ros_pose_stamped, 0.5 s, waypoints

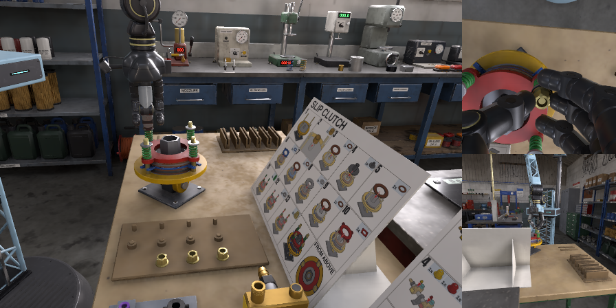R 564 150 1029, 0 0 -100, -48 88 0, 14, tips 0 -16 175, 30 7 174, 0 21 179, -30 7 174. Base. Camera 991 -570 1308, -24 88 -41, 96 28 4
pose: {position: {x: 0.5638, y: 0.1498, z: 1.0294}, orientation: {x: 0.246, y: -0.969, z: -0.002, w: 0.000}}
gripper: {position: 0.0139}
thumb: {thumb_x: 0.0000, thumb_y: -0.0160, thumb_z: 0.1745}
index: {index_x: 0.0303, index_y: 0.0066, index_z: 0.1742}
middle: {middle_x: 0.0000, middle_y: 0.0212, middle_z: 0.1790}
ring: {ring_x: -0.0303, ring_y: 0.0071, ring_z: 0.1743}
base: {forward: 0.0000, left: 0.0000, turn_left: 0.000}

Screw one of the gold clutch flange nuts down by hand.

pose: {position: {x: 0.5607, y: 0.1493, z: 1.0290}, orientation: {x: -0.286, y: -0.958, z: 0.000, w: 0.002}}
gripper: {position: 0.0007}
thumb: {thumb_x: 0.0000, thumb_y: -0.0056, thumb_z: 0.1706}
index: {index_x: 0.0303, index_y: 0.0081, index_z: 0.1752}
middle: {middle_x: 0.0000, middle_y: 0.0070, middle_z: 0.1750}
ring: {ring_x: -0.0303, ring_y: 0.0088, ring_z: 0.1755}
base: {forward: 0.0001, left: 0.0000, turn_left: -0.001}
